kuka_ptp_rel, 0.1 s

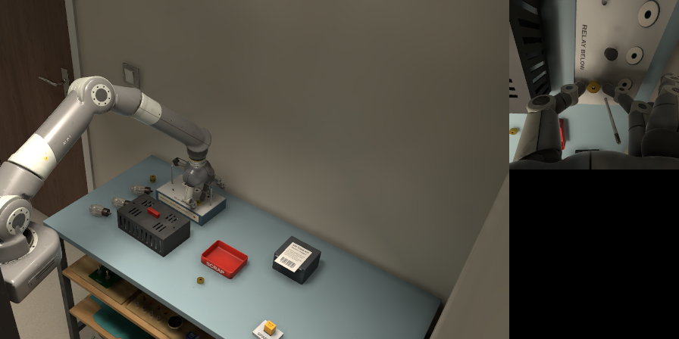R joints 3 58 -29 79 21 56 -47, 688 -236 77, 7 -1 -100, 98 -18 7, 29, tips 0 -27 175, 30 116 164, 0 25 178, -30 112 167. Torso joints 874. Base. Camera -629 -861 1272, 77 25 -58, 37 -93 9

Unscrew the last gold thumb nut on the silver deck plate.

PTP_REL {A1 -1.31, A2 0.85, A3 -2.09, A4 -0.37, A5 1.00, A6 1.13, A7 7.23}
GRIP(30.2)
SET_thumb({thumb_x 0.0, thumb_y -1.0, thumb_z 0.5})
